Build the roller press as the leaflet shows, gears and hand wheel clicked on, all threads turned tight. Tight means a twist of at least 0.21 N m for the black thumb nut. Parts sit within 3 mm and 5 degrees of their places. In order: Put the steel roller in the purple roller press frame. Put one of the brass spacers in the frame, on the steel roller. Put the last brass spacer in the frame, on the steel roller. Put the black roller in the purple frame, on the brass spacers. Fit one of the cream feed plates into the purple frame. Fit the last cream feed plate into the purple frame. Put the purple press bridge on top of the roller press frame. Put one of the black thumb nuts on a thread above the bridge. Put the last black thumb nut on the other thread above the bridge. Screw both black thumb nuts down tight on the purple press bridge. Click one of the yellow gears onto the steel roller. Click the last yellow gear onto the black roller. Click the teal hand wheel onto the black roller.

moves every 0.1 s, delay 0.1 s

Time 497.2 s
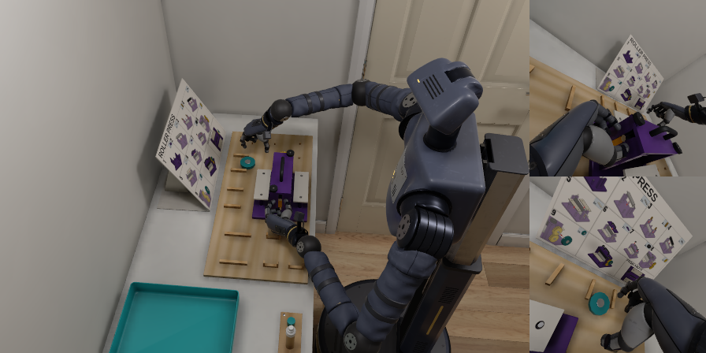C547 R490812571507599511406503533048t515504624i516589625m506543574r490540566l479539559e586765592 L512810504511517598598483492014t515474625i515433625m506456575r490460566l479461559e563800382

R484514495517501496500
R492514498508500498500 Lt500501499
R498511500 Lt500500499
R501507500
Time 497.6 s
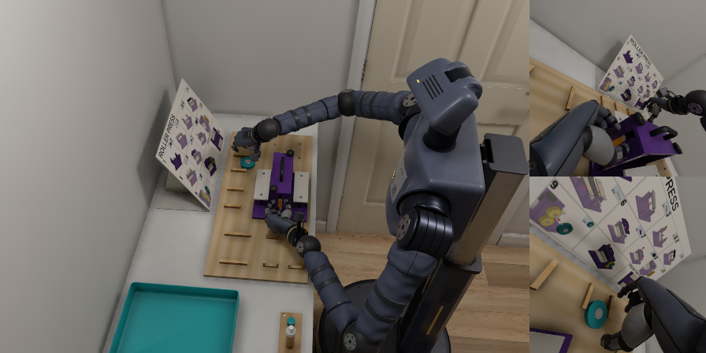C547 R483817570511594532406500534048t515504624i516589625m506543574r490540566l479539559e574769583 L512810504511517598598483491014t516474625i515433625m506456575r490460566l479461559e563800382

hold
R500501500
hold
hold
R500509500
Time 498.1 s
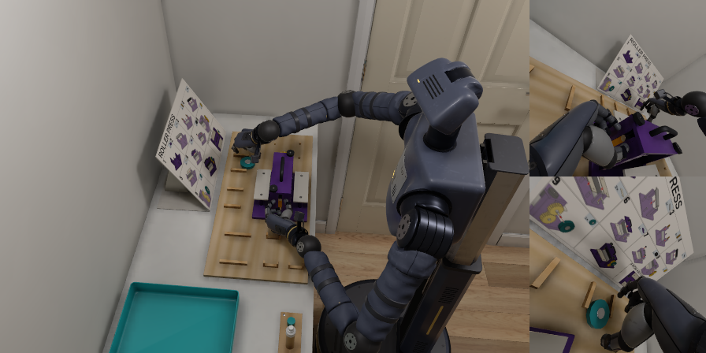C547 R483818570512594532406500534048t515504624i516589625m506543574r490540566l479539559e574770583 L512810504511517598598483492014t515474624i515433625m506456575r490460566l479461559e563800382

R500517500
R500521499
R500520499t500504500i500496500
R501516500t500505500i500495500
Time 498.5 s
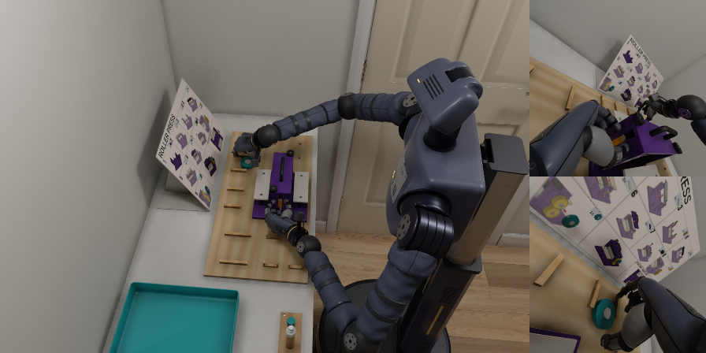C547 R483824570512594532406500534048t515504624i516589625m506543574r490540566l479539559e574772581 L512810504511517598598483492014t515474624i515433625m506456575r490460566l479461559e563800382

R501511501i499495500
Rt499504500i499495500
R500502500t500504500i500495500
Rt500504500i500495500
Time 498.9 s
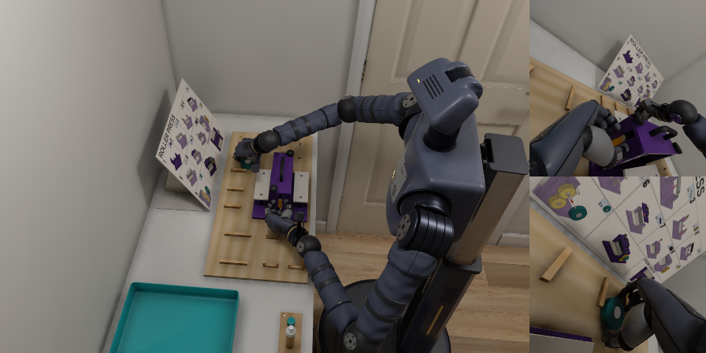C547 R484830571512594532406500534040t515509624i515583625m506543574r490540566l479539559e574774580 L512810504511517598598483492014t515474624i515433625m506456575r490460566l479461559e563800382

Rt500504500i500495500
Rt500499500i500499500
Rt501509499i501491499m500500499r500500499l500501499
R500498500t501519498i502482497m500500497r500500497l501501498
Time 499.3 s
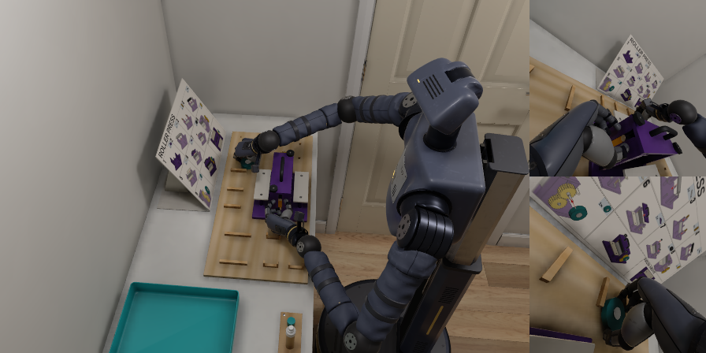C547 R484830570512594532406500534036t515511625i515580625m506543574r490540566l479539559e574774580 L512810504511517598598483492014t515474624i515433625m506456575r490460566l479461559e563800382

R500490500499500500500t502527495i503475494l501500497
R501482501496500501500t502525496m500500497r500500497l501500497
R509477504487499503500t502527495i502474494m500500497r500500497e516487520
R517476508477499504500i502474494m500500497r500500497l500500498
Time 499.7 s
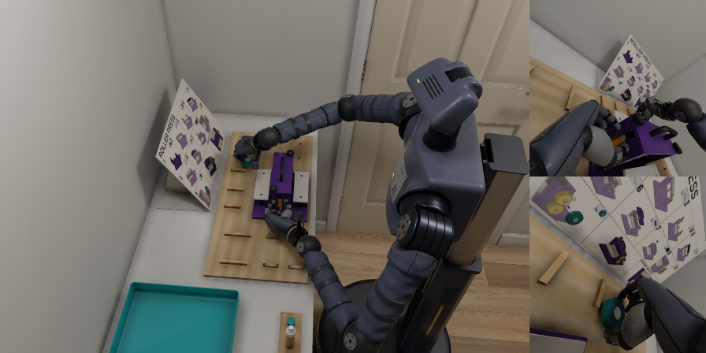C547 R484826570511595529406500534032t515513624i516577625m506543571r490540563l479539556e575773581 L512810504511517598598483492014t515474624i515433625m506456575r490460566l479461559e563800382

R523480511470498505500m500500497r500500497l500500498
R527486512466498506500m500500497l500501498
R527489512464498506500t503528494m500500497r500501497l500501498
R525491511464498506500
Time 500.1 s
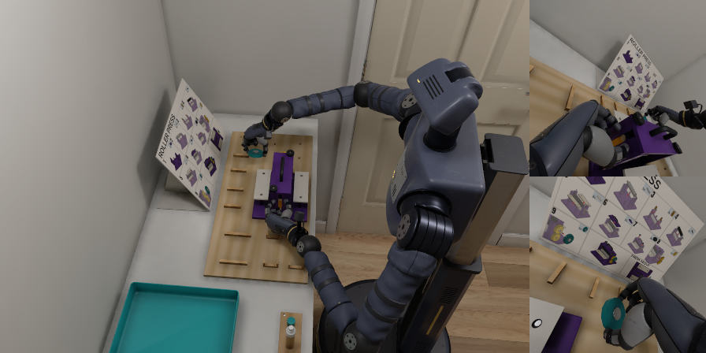C547 R491819573505600496405506531032t515513624i514577625m506543567r491540559l479539554e592766594 L512810504511517598598483492014t515474624i515433625m506456575r490460566l479461559e563800382

R524493511465498505500t502528494m500501497r499501498l500501498
R524495511466499505500e528506501
R525496511465499504500e524516495
R528497508465498504500t502527495m500501499r500502499l500501499
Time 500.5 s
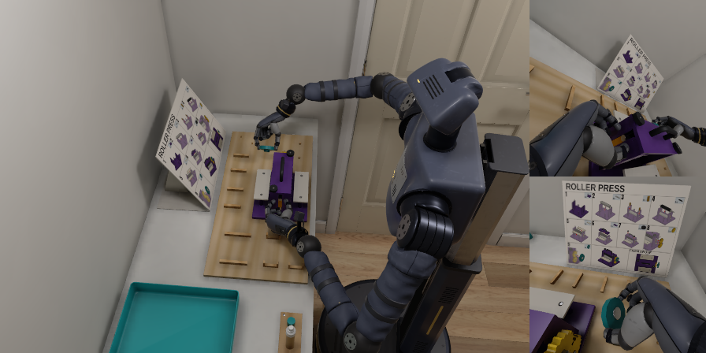C547 R503814576498581441403514522032t515514624i514577625m506544563r490541557l478541551e607764598 L512810504511517598598483492014t515474624i515433625m506456575r490460566l479461559e563800382

R529495504467498504500
R528495500470498503500
R520496493479499502500
R510498487489500501500
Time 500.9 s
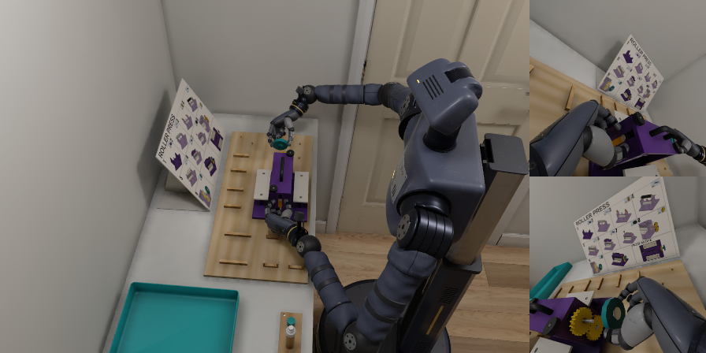C547 R516811577497543410402517511033t515514624i514577625m506545562r490543556l478542551e615771595 L512810504511517598598483492014t515474624i515433625m506456575r490460566l479461559e562800382

R504499488
R501500493499499500500
R500500497
hold
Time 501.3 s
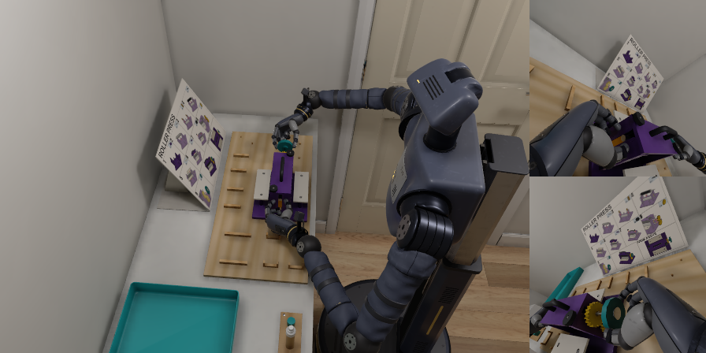C547 R518810572497534406402517509033t515514624i514577625m506545562r490543556l478542550e618773594 L512810504511517598598483492014t515474624i515433625m506456575r490460566l479461559e562800382

hold
R499499497499500500500
R498499494497499500500
R498500491
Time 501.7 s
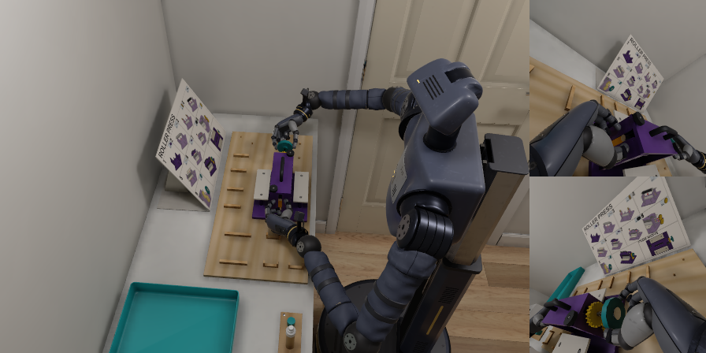C547 R518810571498532405402517508033t515514624i514577625m506545562r490543556l478542550e617773593 L512810504511517598598483492014t515474624i515433625m506456575r490460566l479461559e562800382

R499500491
R500500493
R500500495
Lt499500501
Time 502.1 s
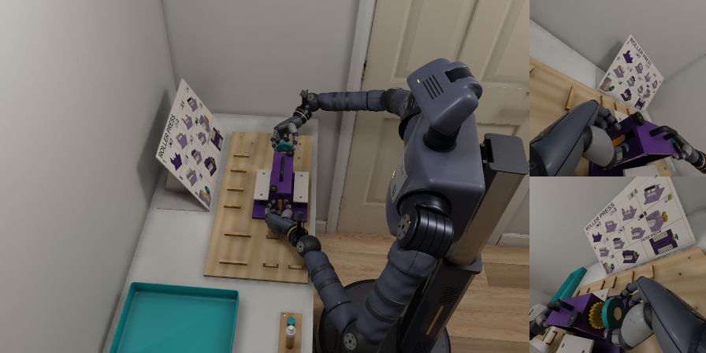C547 R518810569498531405402517508033t514514624i514577625m506545562r490543556l478542550e617774593 L512810504511517598598483492014t515474624i515433625m506456575r490460566l479461559e562800382

R500500495
R500500494 Li499500501
hold
R500501495
R500501497
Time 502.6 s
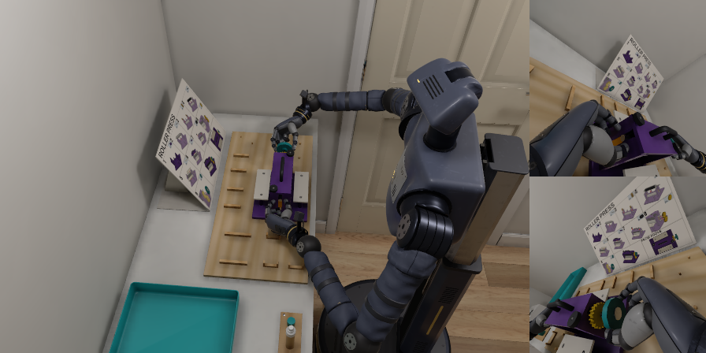C547 R518810569498531405402517508033t513514624i514577625m506545562r490543556l478542550e617774593 L512810504511517598598483491014t515474625i515433626m506456575r490460566l479461559e562800381

R501501500 Li501500499
R501501501
R501501501
R501501500
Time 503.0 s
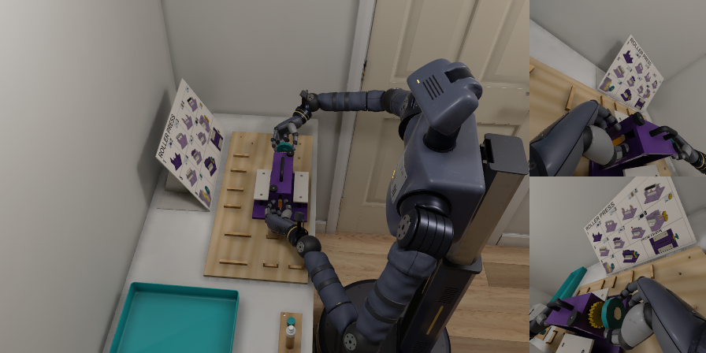C547 R518810569499531405402517507033t514514624i514577625m506545562r490543556l478542550e617775593 L512810504511517598598483492014t515474625i516433625m506456575r490460566l479461559e563800382

R501500498
R500500496
R500500495
hold
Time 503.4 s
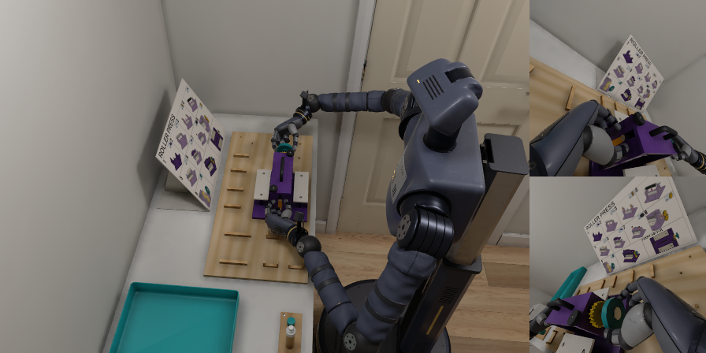C547 R518810568498531405402517507033t514514624i514577625m506545562r490543556l478542550e617775593 L512810504511517598598483492014t515474625i516433625m506456575r490460566l479461559e562800382

Lt500500499i499500500
R500500500
hold
R500500499
R499499495 L500500502
R499500491t502521497i503480497 L501499503t500500501
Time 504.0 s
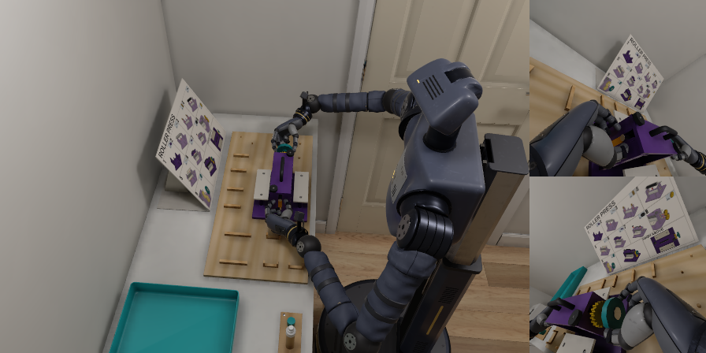C547 R518810567498531405402517507033t514514624i514577625m506545562r490543556l478542550e618775592 L512810504511517598598483492014t515474624i515433625m506456575r490460566l479461559e562800382

R500500493t501507499i501493499 L501499503
Rt500499500i500501500 Li500500501
R500500500t500498500i499502500 Lt501500500
R500500502t500497500i500503500
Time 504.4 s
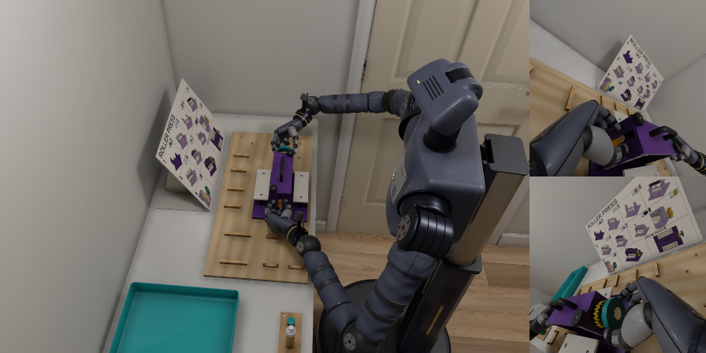C547 R518810565498531405402517507034t514513624i515578625m506545562r490543556l478542550e618775592 L512810504511517598598483492014t514474624i515433625m506456575r490460566l479461559e562800382

R501500506t500496500i500503500 Lt502500500
R501500510t501505500i501495500m500498512r500497510l501497509 Li500499500
R501500511t501511500i501495500
R501501510t501511500i501495500
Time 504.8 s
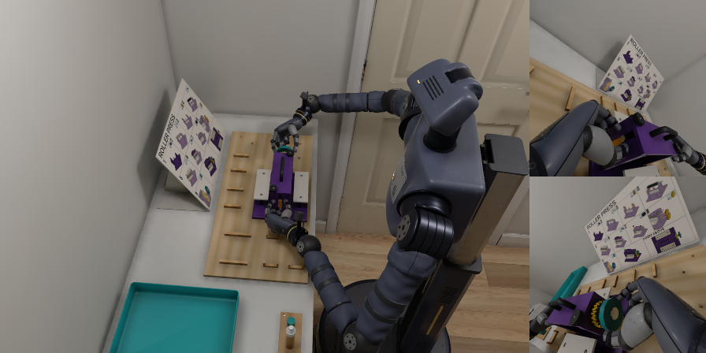C547 R518810567498531405402517507034t515512624i515579625m506543569r490540561l479540555e618775592 L512810504511517598598483492014t515474624i515433626m506456575r490460566l479461559e562800382

R501500506t501502500i501495500
R500500503t501512498i502484498m500500498r500501498l500501498 Li500499500
Rt501522495i502475494m500500497r500500497l501500497e499497501
R500501500t499501500i499499500m500500501r500500501l500500501
